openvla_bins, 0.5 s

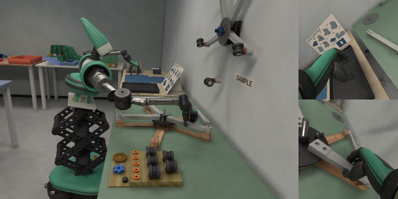R 235 145 1276, 4 91 42, 50 -38 77, 29, tips 15 23 124, 21 67 125, 4 67 126, -13 67 122, -27 64 109. L -143 -249 2001, -6 95 31, -99 -2 -14, 44, tips 15 -17 125, 21 -77 126, 4 -76 125, -13 -77 122, -28 -79 109. Base. Camera 590, 6 -95 -31

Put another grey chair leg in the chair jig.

109 81 124 124 150 141 118 128 122 128 128 135 128 128 136 128 128 136 128 128 139 128 156 163 101 124 196 151 120 128 128 128 128 128 128 128 128 128 128 128 128 128 128 128 128 128 128
